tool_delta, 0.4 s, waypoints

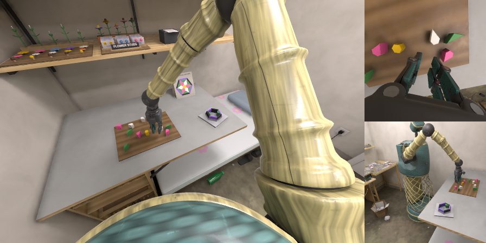R -159 568 517, -1 100 0, 100 1 -10, 25. Base. Head -10 44. Camera 653, 0 70 72, 100 0 0

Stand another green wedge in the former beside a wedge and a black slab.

R406362499500500515500 B500500500
